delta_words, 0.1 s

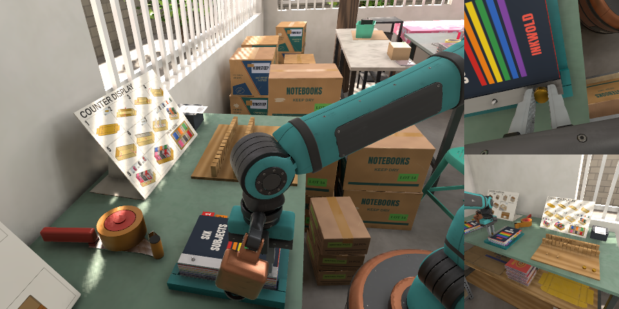R 31 478 395, 0 100 0, 98 0 -22, 19. Base. Camera 1369, -3 51 86, 100 5 0

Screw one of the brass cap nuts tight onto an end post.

R down 3 cw 1 close 5 B500500500
